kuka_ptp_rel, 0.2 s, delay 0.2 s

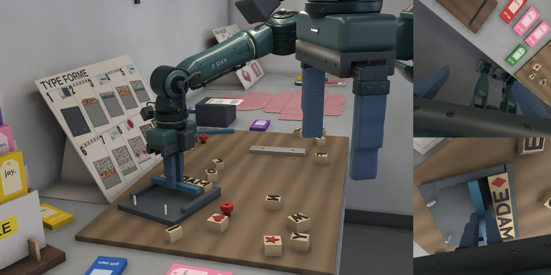R joints 94 30 -109 70 -81 75 71, 568 -202 55, 0 0 -100, -54 -84 0, 13. L joints -21 125 41 118 126 -87 56, 353 270 288, 0 0 -100, 18 -98 0, 110. Torso joints 370. Base. Camera 454 699 430, 5 -95 -30, -100 -4 -3

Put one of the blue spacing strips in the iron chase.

R: PTP_REL {A1 -0.67, A2 -0.18, A3 -0.13, A4 -0.36, A5 -0.26, A6 -0.60, A7 -0.09}
R: GRIP(6.2)
L: PTP_REL {A1 -0.05, A2 0.07, A3 0.02, A4 -0.05, A5 0.02, A6 0.02, A7 0.00}
